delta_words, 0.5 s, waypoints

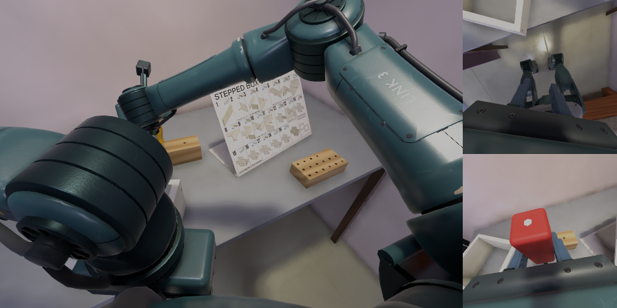R -220 304 500, -30 53 79, 93 0 36, 42. L -72 303 83, 0 100 2, 100 0 -5, 40. Base. Head -22 42. Camera 580, 0 67 74, 100 0 0

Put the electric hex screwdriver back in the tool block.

R right 45 down 34 away 109 cw 1 close 10 L right 0 B500500500
